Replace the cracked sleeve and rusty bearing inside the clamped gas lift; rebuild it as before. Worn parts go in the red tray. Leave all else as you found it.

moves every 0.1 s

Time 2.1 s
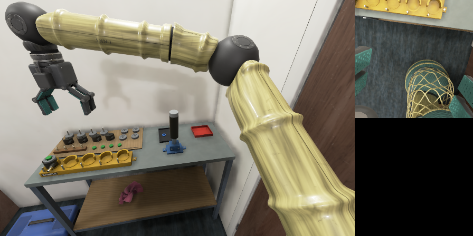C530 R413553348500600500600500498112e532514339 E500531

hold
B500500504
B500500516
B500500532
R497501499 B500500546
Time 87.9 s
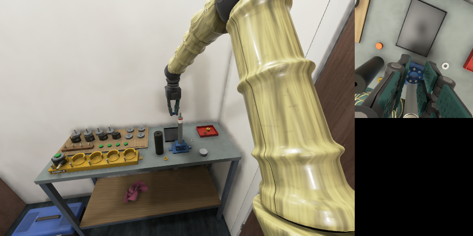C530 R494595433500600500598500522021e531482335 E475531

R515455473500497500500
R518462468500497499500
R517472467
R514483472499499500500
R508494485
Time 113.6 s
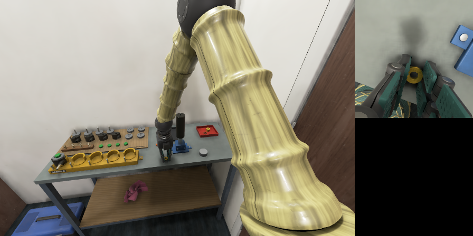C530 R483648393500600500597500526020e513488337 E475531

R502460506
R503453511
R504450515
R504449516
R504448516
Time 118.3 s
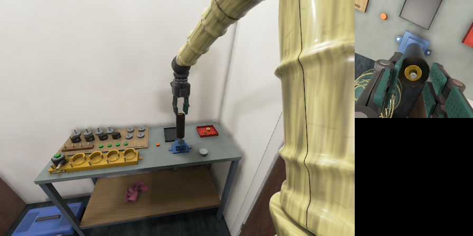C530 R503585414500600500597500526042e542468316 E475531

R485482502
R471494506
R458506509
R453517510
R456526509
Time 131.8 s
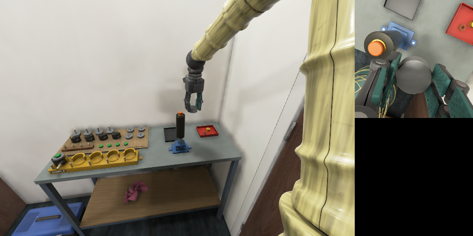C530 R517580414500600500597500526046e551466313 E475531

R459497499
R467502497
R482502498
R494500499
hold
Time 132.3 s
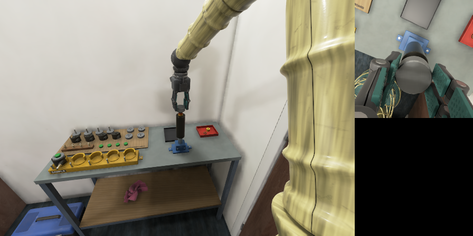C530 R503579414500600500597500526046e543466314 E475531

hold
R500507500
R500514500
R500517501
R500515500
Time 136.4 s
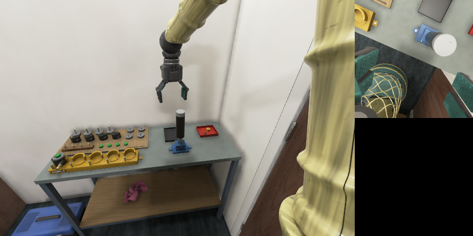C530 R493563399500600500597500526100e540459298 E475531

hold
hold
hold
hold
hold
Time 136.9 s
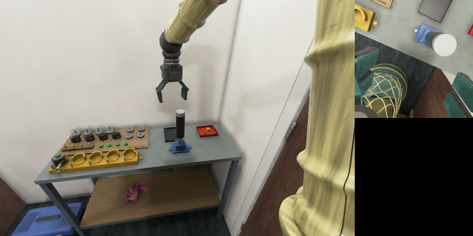C530 R493563399500600500597500526100e540459298 E475531

done
